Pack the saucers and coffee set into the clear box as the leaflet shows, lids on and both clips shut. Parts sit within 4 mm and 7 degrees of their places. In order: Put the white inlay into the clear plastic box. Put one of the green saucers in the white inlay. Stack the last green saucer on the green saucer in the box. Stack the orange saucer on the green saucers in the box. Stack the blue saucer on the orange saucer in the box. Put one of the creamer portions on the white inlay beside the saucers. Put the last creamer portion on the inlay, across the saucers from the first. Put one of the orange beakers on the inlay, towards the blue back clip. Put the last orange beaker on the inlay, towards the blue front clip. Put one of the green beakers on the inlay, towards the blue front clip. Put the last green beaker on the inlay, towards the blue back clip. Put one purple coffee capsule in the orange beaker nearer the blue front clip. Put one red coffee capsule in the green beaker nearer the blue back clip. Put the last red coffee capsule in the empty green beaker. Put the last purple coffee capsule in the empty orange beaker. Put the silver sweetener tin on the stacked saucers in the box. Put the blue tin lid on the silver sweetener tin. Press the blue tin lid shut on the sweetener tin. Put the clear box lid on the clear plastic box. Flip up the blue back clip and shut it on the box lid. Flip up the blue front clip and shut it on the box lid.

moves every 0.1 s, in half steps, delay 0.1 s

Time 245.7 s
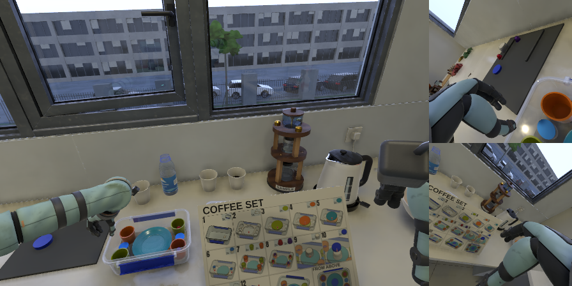C526 R545546288500600500538500593080t513490603i518589604m503590605e599497223 L400632362500600500599500484029t512482604i518440605m504440606e385568295

L408536460500490500500
L416532464500490500500
L433524471500492500500
L455516482
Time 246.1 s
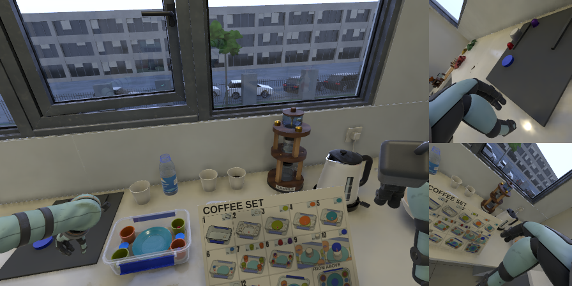C526 R545546288500600500538500593080t513490603i518589604m503590605e599497223 L381641354500600500600500492029t512482604i518440605m504440606e380564288

L482506491500498502500
hold
hold
hold
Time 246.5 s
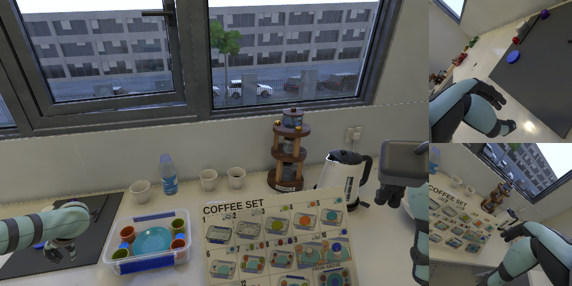C526 R545547288500600500538500593080t513490603i518589604m503590605e599497223 L377643352500600500600500493029t512482604i518440605m504440606e379564288

hold
hold
L502494498
hold
L502496498
